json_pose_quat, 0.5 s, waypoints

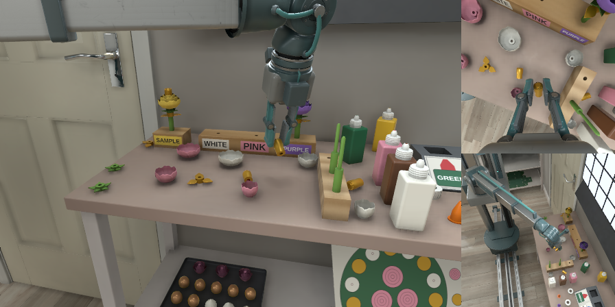R 698 491 896, -13 27 -95, 90 44 0, 17. Base. Camera 737 -37 1077, -22 90 -38, 97 23 -1
{"arm": {"position": [0.698, 0.491, 0.896], "rotation": [0.127, -0.523, -0.839, -0.080], "gripper": 0.017}, "base": [0.000, 0.000, 0.000]}

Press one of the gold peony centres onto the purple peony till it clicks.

{"arm": {"position": [0.715, 0.590, 0.962], "rotation": [0.386, -0.519, -0.708, -0.286], "gripper": 0.008}}
